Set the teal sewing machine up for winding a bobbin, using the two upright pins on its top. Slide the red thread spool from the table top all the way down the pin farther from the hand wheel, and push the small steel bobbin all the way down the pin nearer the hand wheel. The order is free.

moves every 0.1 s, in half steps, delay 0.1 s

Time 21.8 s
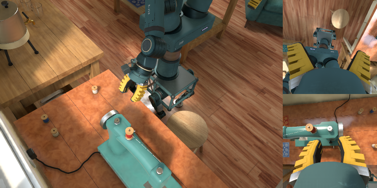C553 R496672378460582458428500569038e517592473 L627628467500600500424500435087e627582552

hold
hold
hold
hold
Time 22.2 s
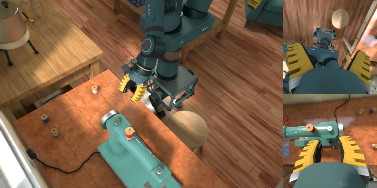C553 R496672378460582458428500569038e517592473 L627628467500600500424500435087e627582552

done
